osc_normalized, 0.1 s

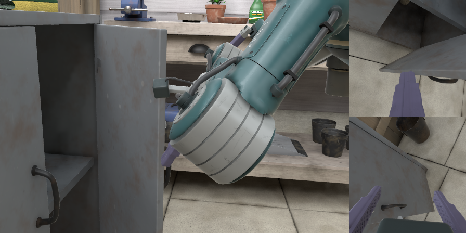R 384 -24 772, 62 29 -73, -30 -77 -56, 80. L 297 227 637, 55 8 -83, 78 -39 48, 0. Camera -204 607 893, 76 -60 -26, -61 -79 3

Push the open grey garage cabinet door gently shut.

[0.000, 0.000, 0.000, -0.002, -0.011, 0.002, -1.00, 0.065, -0.107, 0.077, -0.018, -0.048, 0.047, 0.98]
